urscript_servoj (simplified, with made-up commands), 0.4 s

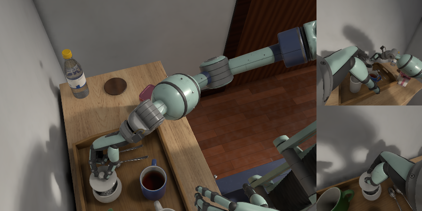R joints 57 21 -43 74 -154 60 -97, 774 -133 150, 36 54 -76, 83 -55 0, 5, tips 15 32 124, 15 61 126, 6 44 69, -10 40 61. L joints 36 31 -22 128 53 -67 59, 512 48 281, 8 -78 -62, -96 11 -26, 96, tips 15 12 123, 21 -106 124, 4 -106 125, -13 -107 122. Torso joints 386. Camera 707 200 877, -17 -56 -81, -95 31 -1
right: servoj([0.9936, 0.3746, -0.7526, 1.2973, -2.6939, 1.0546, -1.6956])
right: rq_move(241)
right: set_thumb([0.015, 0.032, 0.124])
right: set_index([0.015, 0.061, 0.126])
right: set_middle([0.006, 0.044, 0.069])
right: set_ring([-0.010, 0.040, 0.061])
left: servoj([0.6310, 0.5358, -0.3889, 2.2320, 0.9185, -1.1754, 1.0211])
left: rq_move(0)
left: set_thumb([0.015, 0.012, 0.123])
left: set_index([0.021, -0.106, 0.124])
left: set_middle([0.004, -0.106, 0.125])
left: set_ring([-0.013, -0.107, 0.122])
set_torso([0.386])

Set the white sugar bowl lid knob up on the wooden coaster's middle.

right: servoj([0.9814, 0.4013, -0.7459, 1.3221, -2.6858, 1.0552, -1.6905])
right: rq_move(255)
right: set_thumb([0.016, 0.046, 0.120])
right: set_index([0.017, 0.047, 0.120])
right: set_middle([0.006, 0.044, 0.067])
right: set_ring([-0.010, 0.041, 0.058])
left: servoj([0.6318, 0.5348, -0.3898, 2.2329, 0.9171, -1.1767, 1.0224])
